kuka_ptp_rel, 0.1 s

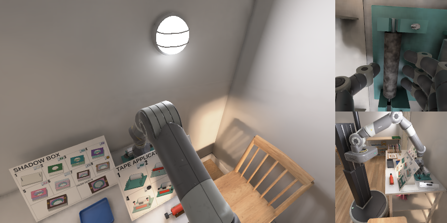R joints -30 58 -2 86 -9 43 -12, 600 293 47, 0 0 -100, 88 47 0, 41, tips 0 -33 175, 30 31 178, 0 32 178, -30 31 178. Torso joints 857. Base. Camera 25 156 937, 77 -1 -64, -1 -100 0

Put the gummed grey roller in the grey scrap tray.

GRIP(37.7)
SET_thumb({thumb_x 0.0, thumb_y 3.0, thumb_z 0.1})
SET_index({index_x 0.0, index_y -2.5, index_z 0.1})
SET_middle({middle_x 0.0, middle_y -4.5, middle_z 0.2})
SET_ring({ring_x 0.0, ring_y -4.3, ring_z 0.1})
